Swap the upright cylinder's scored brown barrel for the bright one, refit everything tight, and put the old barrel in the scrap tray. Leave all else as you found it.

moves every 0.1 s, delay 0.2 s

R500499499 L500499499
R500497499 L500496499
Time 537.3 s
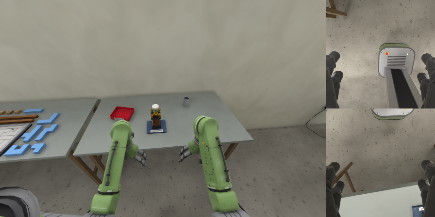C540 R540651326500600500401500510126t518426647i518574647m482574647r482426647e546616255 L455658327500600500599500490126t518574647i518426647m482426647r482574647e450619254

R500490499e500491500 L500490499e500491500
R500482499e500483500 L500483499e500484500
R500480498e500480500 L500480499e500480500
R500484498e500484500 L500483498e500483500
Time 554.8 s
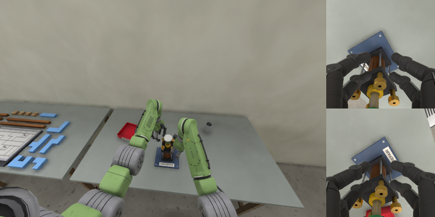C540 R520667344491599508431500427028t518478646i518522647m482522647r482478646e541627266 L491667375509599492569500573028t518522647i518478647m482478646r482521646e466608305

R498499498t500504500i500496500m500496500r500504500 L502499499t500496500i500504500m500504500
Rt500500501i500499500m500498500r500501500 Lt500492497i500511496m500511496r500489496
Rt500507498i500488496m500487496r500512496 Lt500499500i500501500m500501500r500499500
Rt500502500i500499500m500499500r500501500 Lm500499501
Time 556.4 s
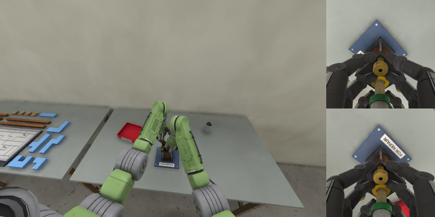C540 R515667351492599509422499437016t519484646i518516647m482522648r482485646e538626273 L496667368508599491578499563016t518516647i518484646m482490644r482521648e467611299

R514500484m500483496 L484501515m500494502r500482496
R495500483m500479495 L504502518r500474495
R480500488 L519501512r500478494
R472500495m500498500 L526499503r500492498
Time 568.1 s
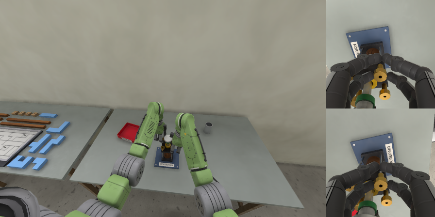C540 R517665349489599503471500404000t518491643i518506642m482518646r482482646e539625274 L495666369511599497529500596000t518509643i518494642m482482646r482518646e465616297

R499499498 L499500499500504500500t500512502i500485503m500495500r500505500
L501500502500522500500t500508501i500490502m500495500r500505500
R500499499 L503500505499541500500i500495501m500497500r500503500
L505500505500550501500
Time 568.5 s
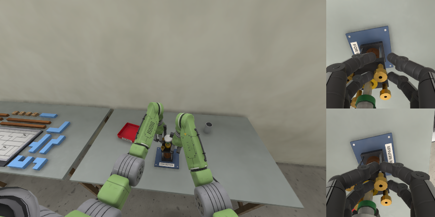C540 R517665349489599503471500404000t518491643i518506642m482517646r482482646e539625275 L495666369511599497535499594025t518521646i518480646m482479646r482521646e466614299

L507500504500552501500t500498500i500502500m500502500r500497500
L508499503500552500500t500496500i500505500m500504500r500495500
L508498501500549500500m500504500
L505499499501532500500t500496500i500505500m500504500r500495500
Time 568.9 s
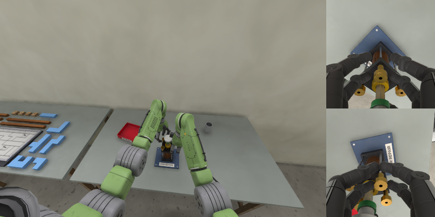C540 R517665349489599503471500404000t518491643i518506642m482518646r482482646e539625274 L497666372504599489593500537025t518521646i518480646m482478646r482521647e470605305

L501499499501510500500t500496500i500504500m500505500r500495500
L496499497500481499500t500496500m500499500r500499500
L492499496500458499500t500499499i500503498m500504498r500495498
L491500494500448500500t500497498i500507497m500510496r500490496
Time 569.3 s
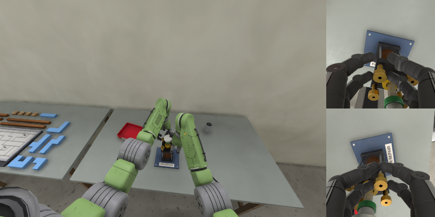C540 R517665349488599503471500404000t518491643i518506642m482517646r482482646e539625274 L498666372501599489599500514016t518516646i518484646m482481647r482518647e471604306

L492499493500446500500t500494497i500511495m500514495r500486494
L493499492500446500500t500495498i500509497r500486495
L495499491500450500500i500505498r500487495
L497499494500469500500t500502501i500497501m500508497r500491497
